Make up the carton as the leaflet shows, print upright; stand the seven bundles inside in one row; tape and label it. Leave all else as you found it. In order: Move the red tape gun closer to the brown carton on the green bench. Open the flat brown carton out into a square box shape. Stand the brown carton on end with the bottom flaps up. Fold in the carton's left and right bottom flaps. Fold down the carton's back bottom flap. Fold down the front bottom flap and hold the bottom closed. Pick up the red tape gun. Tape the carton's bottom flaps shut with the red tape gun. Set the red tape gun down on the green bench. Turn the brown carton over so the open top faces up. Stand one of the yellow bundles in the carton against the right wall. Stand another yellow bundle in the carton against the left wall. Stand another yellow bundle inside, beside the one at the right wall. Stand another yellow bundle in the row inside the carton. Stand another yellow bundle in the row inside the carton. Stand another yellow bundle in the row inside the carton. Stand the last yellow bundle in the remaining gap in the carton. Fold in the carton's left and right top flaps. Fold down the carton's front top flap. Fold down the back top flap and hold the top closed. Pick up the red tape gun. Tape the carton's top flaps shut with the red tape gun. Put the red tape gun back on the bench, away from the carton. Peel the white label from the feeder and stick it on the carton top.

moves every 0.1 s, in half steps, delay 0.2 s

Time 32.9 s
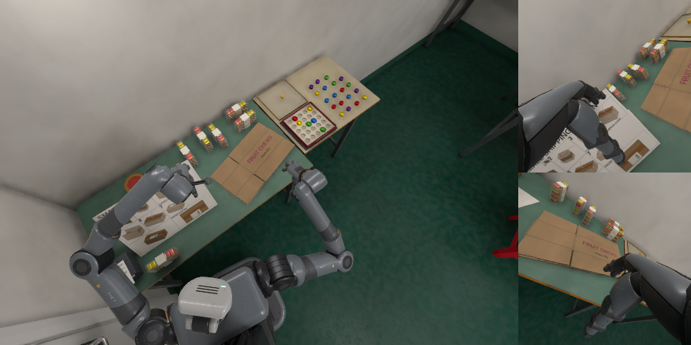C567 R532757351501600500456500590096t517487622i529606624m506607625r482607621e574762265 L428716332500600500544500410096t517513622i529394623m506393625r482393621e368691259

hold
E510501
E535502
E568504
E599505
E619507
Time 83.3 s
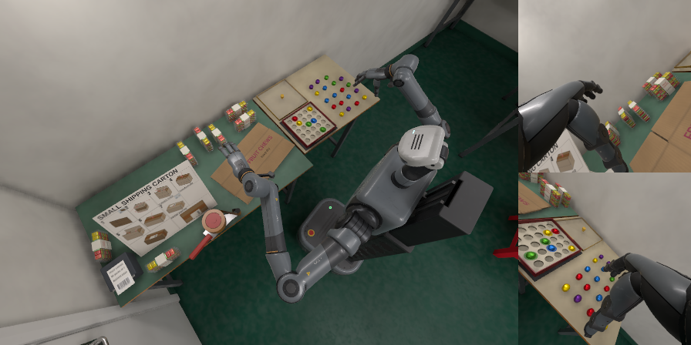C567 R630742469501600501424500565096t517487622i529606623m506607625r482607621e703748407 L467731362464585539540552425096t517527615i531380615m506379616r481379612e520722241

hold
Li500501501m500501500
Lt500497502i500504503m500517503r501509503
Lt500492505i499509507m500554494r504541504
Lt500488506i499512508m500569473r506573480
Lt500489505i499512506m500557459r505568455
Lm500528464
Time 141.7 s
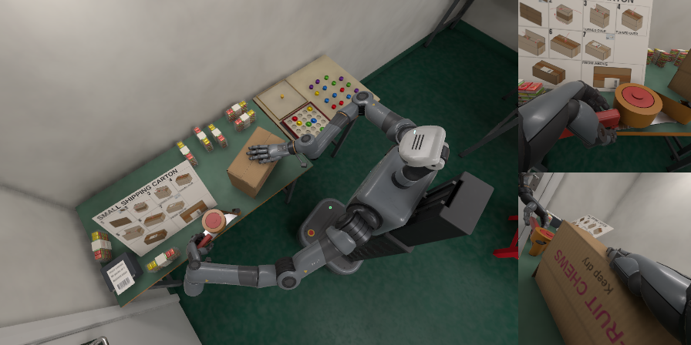C567 R502760377452588498412452498026t552605574i533643596m506653601r478644597e615732436 L432783285539576552580500440039t517481623i526426625m506426624r485426621e520744251

Lt500496500i500505500m500504500r500506500
Lt500496500i500505500m500504500r500501500
Ri499497503 Lt500496500i500505500m500504500
Ri499497503 Lt500496500i500505500m500504500
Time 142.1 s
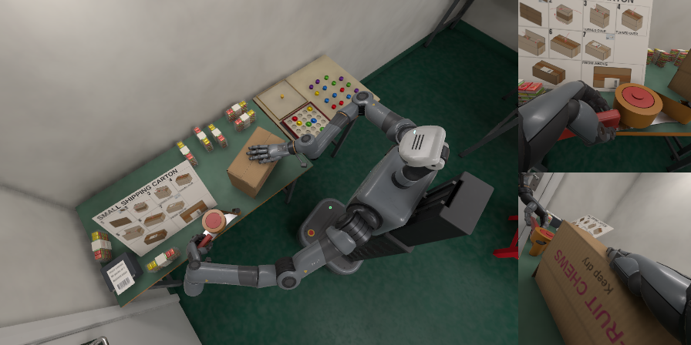C567 R502760377452588498412452498027t553605574i533643596m506653601r478644597e615732436 L432783285539576552580500440029t517477624i525432625m506430624r486432621e520744251

Ri499497503 Lt500496500i500500499m500504500
Lt500496500i500499500m500504500
Lt500496500m500504500
Rr501498503 Lt500499500m500499500r500501500
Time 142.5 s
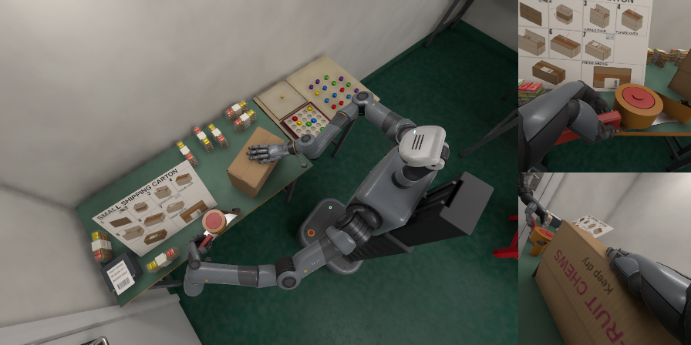C567 R502760377452588498412452498026t553605574i533643596m506653601r478644597e615732436 L432783285539576552580500440021t517473624i525435624m506435624r485431621e520744251

Lt501492498i500504499m500501499r500502499
Ri499497504 Lt501486495i499508497m500503498r500503499
Ri499497504r501499502 Lt501483494i499510497m500506498r500503499
Ri499497504r501498502
Ri499497503 Lt502485496m500507498
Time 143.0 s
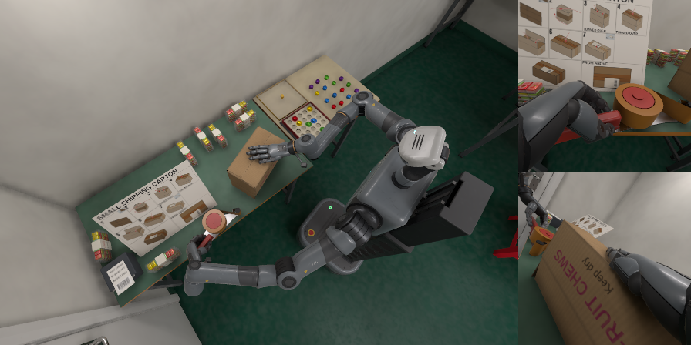C567 R502760377452588498412452498026t552605574i533643596m506653601r478644597e615732436 L432783285539576552580500440018t517470623i525435624m506435624r486433621e520744251

Ri499498503r501497503 Lr500501500
Rr501499502
Ri499497503 L499496503
L501482506
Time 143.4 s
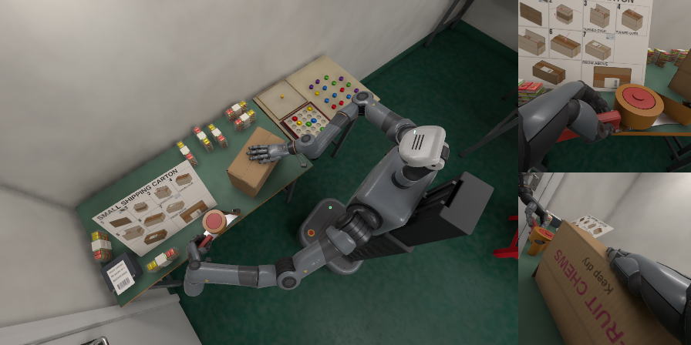C567 R502760377452588498412452498026t552605574i533643596m506653601r478644597e615732436 L432783285539576552580500440017t516469623i525436624m506435624r486434620e520744251

Ri499497504r501498502 L504468507
Ri499497503 L505462509
Ri499497504r501499501 L506458511e509492482
Ri499494506r501499501 L506460512e510490481
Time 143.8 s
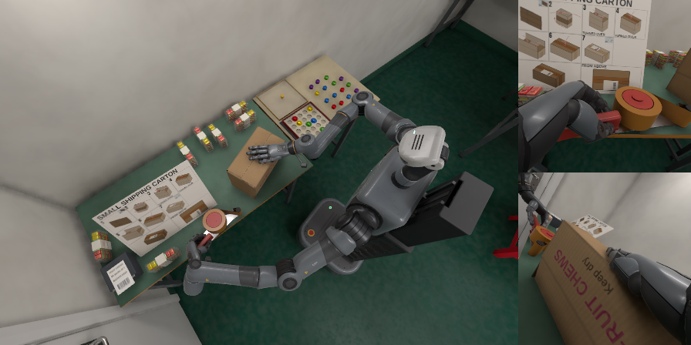C567 R501760377452588498412452498027t552605574i533643596m506653601r478645597e615732436 L433781286539576551580500440017t517469623i525435624m506436624r486435620e521744250

Ri499493507 L507462514
Ri499497502 L507464514
Ri499498501m500499502r501498501 L506468512
Ri499498501r501498501 L504482507503500501500
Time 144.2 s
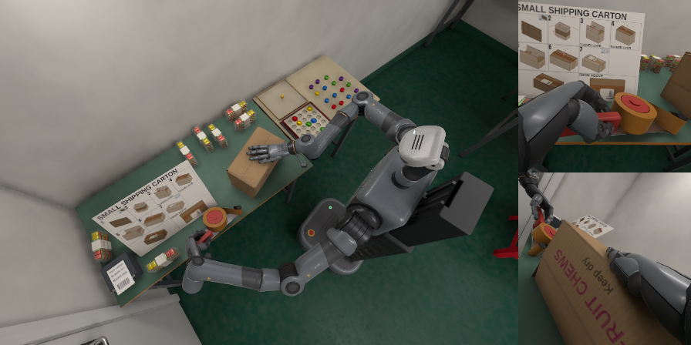C567 R501760377452588498412452498026t553605574i533642598m506653602r478644597e615732436 L435771288539577551580500440017t518469623i525434625m506436624r486435620e523742246

Ri499498500
Ri499498500r501499501
Ri499497500m500499501r501500500
Ri499497501
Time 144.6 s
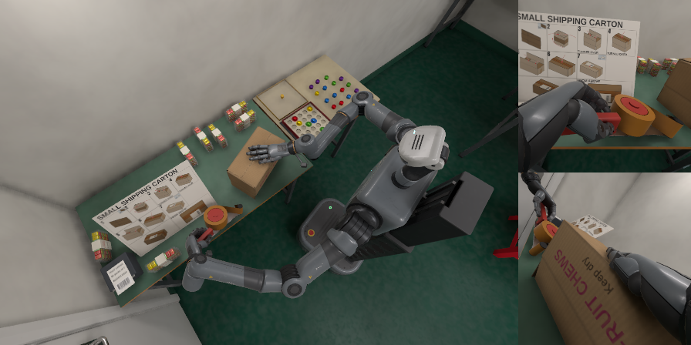C567 R501760377452588498412452498027t553605574i533643597m506653602r478644597e615732436 L436767290538577552580500440017t517469623i525434625m506437624r486435620e524742244

Ri499497502m500499501
Rm500499501r501500501 L499498503
Ri499499501m500500499 L501496502
Ri499498503m500499500
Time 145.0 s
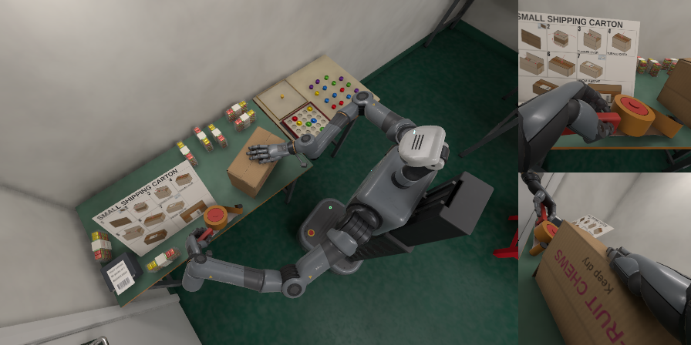C567 R502760377453588498412453498026t553605574i533641595m506654601r478644596e615732436 L436767290538577552580500440017t517469623i525434625m506437624r486435620e524742245

Rm500498502r501497504
Ri499497504r501497504
Ri499497504m500497503r501497504 Lt501484495i499511497r500501500
Ri499497504m500498503r501497503 Lt503474489i499517494m500509496r500503499
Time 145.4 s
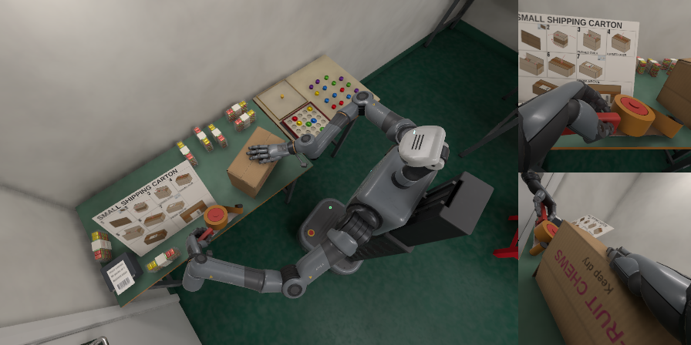C567 R502760377453588498412453498027t553605574i533642594m506654600r478645596e615731436 L436767290538577552580501440017t517469623i525434625m506437624r486435620e524742244

Ri499497505 Lt504468485i498521492m500511495r500504499
Ri499497505m500498503r501498503 Lt504467485i498522492m500512495
Ri499497504m500498502r501498503
Ri499497504r501498503 Lr500502500
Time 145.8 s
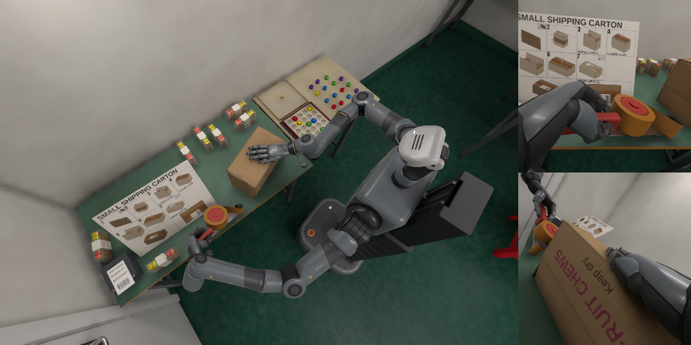C567 R501760377452588498412452498026t553605574i533642596m506653601r478644597e615732436 L436767290538577552580500440016t517468623i525435625m506437624r486437620e524742244

Ri499498503m500499501r501498502 Lt505467485
Ri499498503r501498502 Lt506467485m500503500r500503501
Ri499498503r501499501 Lm500514493r501514494
Ri499499502r501499501
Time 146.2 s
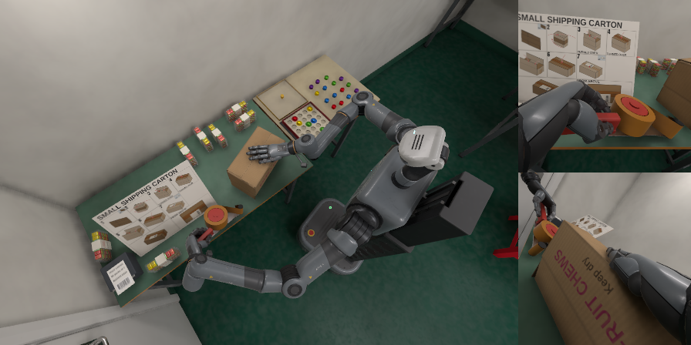C567 R501760377452588498412452498026t553605574i533642597m506653602r478644598e615732436 L436767290538577552580500440016t516469623i525435625m506437624r486438620e524742244

Ri499498502r501498502 Lr501512494
Ri499497503m500498502r501498502 Lt504467485m500512494r501508496
Ri499498503r501497502 Lm500511495
Ri499497503r501498502 Lt502467485r500506497
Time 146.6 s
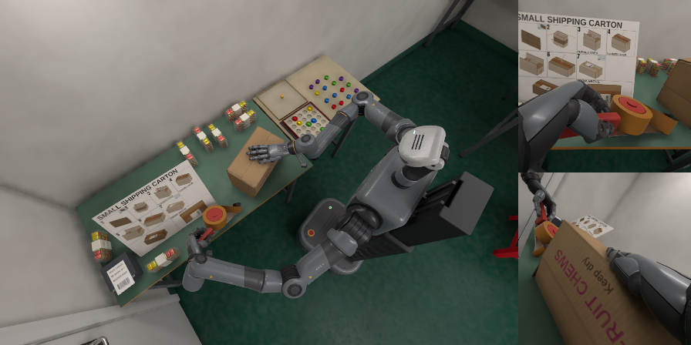C567 R501760377452588498412452498027t553605574i533643596m506653601r478645597e615732436 L436767290538577552580500440016t519469623i525435625m506439623r486443618e524742244

Ri499498502r501498502 Lt502466485
Ri499497502r501498502
Ri499498501r501497503
Ri499498501r501498503
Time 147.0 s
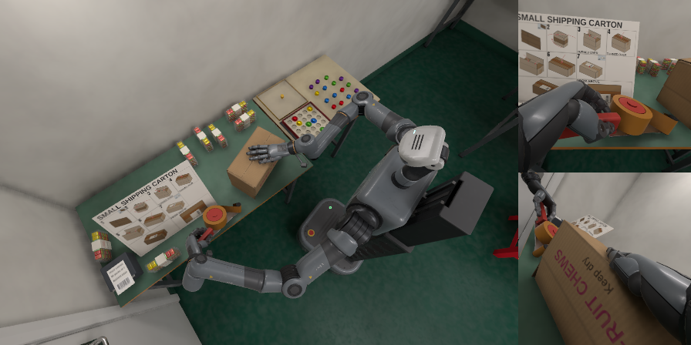C567 R501760377452588498412452498026t553605574i533643597m506653601r478644597e615732436 L436767290538577552580500440016t518469623i525435625m506439623r486442619e524742244

Ri499498501
Ri499498500r501498503
Ri499498500r501498503 L498498501
Ri499499499 L498472501
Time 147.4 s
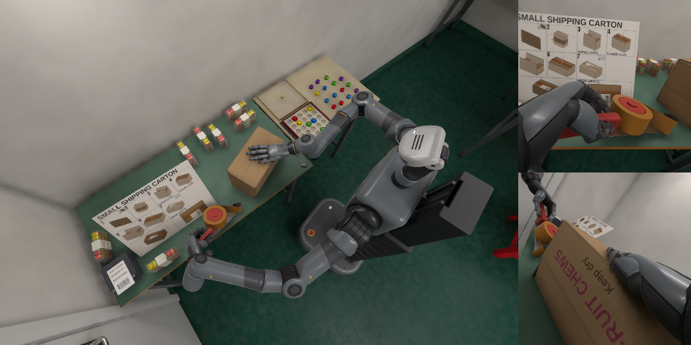C567 R501760377452588498412452498026t553605574i533642597m506653602r478644597e615732436 L436767290538577552580500440016t518469623i525435625m506439623r486442619e524742244

Ri499497500r501498502 L498436501
Ri499498501r501497503 L498436501
Ri499499501r501497503 L498468501
Ri499499501r501498502
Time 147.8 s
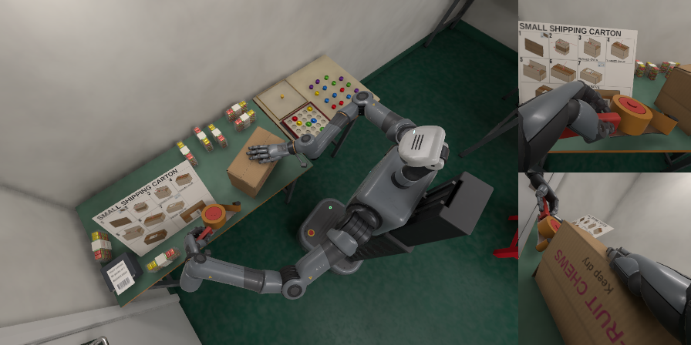C567 R501760377452588498412452498026t553605574i533642595m506653601r478644597e615732436 L436758290538577552580501440016t518469623i525436625m506439623r486442619e523740244

Ri499499502r501498502
Ri499498502r501498502 L499500503504500498500
Ri499499503r501498503 L514478509508512498500
Ri499498503r501498503 L533446517514530497500
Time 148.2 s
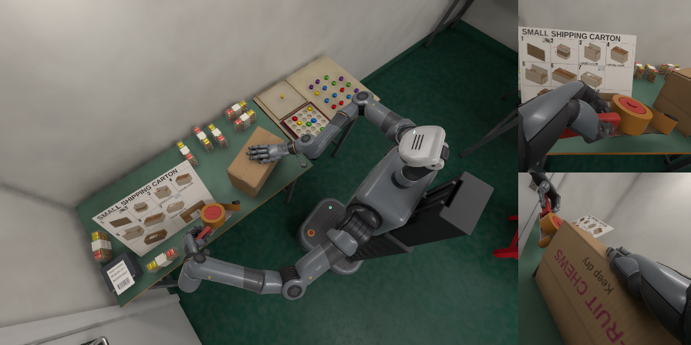C567 R501760377452588498412452498026t553605574i533642595m506653601r478644597e615732436 L436757290538577552580500440016t518469623i525436625m506439623r486442619e523739244

Ri499498503r501497503 L544426524519538497500
Ri499497504r501498502 L544422533521538501500
Ri499498503r501498502 L543422543521534505500
Ri499498503r501498502 L540422551519532506500
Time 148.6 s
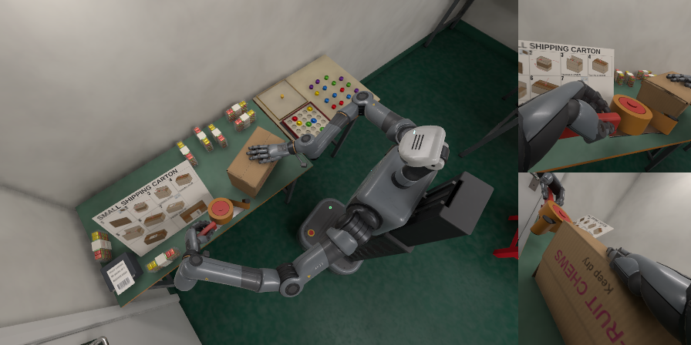C567 R501760377452588498412452498026t553605574i533642596m506653601r478644597e615732436 L444745294550571550566506425016t518469623i525436625m506439623r486442619e520737246

Ri499498504r501498502 L537426558518528509500e484490517
Ri499498504r501498503 L534430561517526511500
Ri499498502r501498503 L533434564515524512500
Ri499496504r501497503 L531434569515522515500
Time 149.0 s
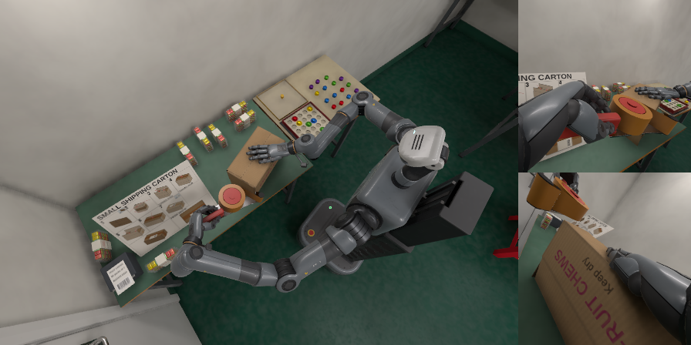C567 R501760377452588498412452498026t553605574i533643596m506653601r478644597e615732436 L452731303555569547548519415016t518469623i525436625m506439623r486442619e517735249

Ri499495506r501498502 L531436572515520515500
Ri499498502r501498502 L531440574513518516500
Ri499499501r501498502 L532442576514516518500
Ri499499500r501498502 L533444577512516519500
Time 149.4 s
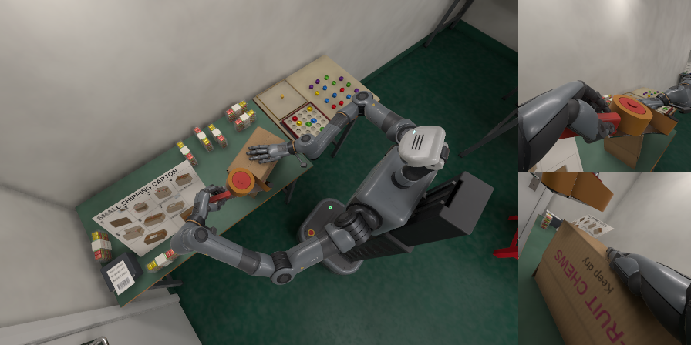C567 R501760377452588498412452498026t553605574i533642598m506653602r478644597e615732436 L460715320554572544528533410016t518470623i525436625m506439623r486442619e513733255

Ri499499500r501498502 L533448577510516520500
Ri499495504r501498502 L532450580509516522500
Ri499499500r501498503 L533452582510514524500
Ri499499499r501498503 L535454581508512525500
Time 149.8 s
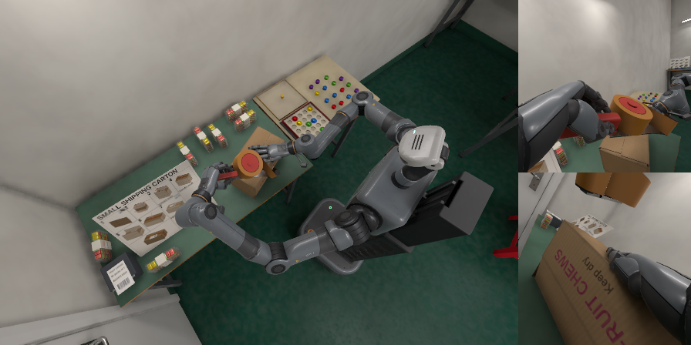C567 R501760377452588498412452498026t553605574i533643597m506653601r478644597e615732436 L467705334549576542513542410016t518470623i525436625m506439623r486442619e509731263

Ri499499499m500499502r501498502 L538458582506514524500
Ri499499499r501498502 L539460584507514526500
Ri499499499r501498502 L539464584505512527500e487472545
Ri499500498m500499501r501498502 L541466584505512527500
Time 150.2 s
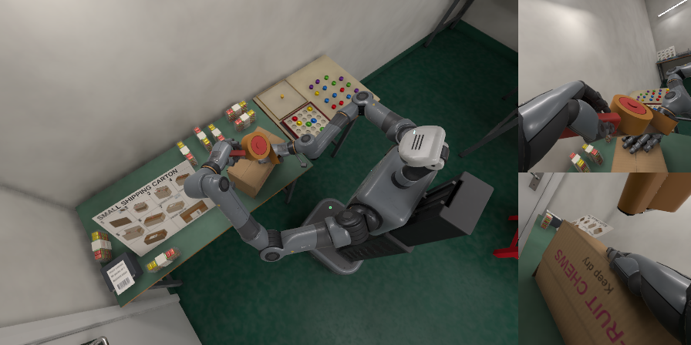C567 R501760377452588498412452498026t553605574i533642597m506653601r478644597e615732436 L474695352537583541494546412016t518470623i525436625m506439623r486442619e505727274

Ri499500497r501498502 L546470584504512529500
Ri499501496r501498502 L546474584500512531500
Ri499499498m500499500r501498503 L549478585499512532500
Ri500502495m500499500r501497504 L550482584499512532500
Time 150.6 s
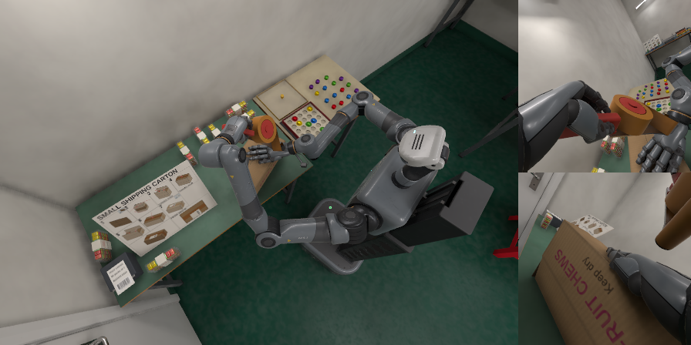C567 R501760377453588498412453498027t553605574i533644596m506653601r478644597e615731436 L484688370522589540474545414016t518470623i525436625m506439623r486442619e502721285

Ri499500499m500498502r501497504 L554486582500512534500
Ri499500500m500497503r501497504 L557490583498512535500
Ri499499504r501496505 L560496581494512537500
Ri500499505m500497504r501496504 L562500581492512538500
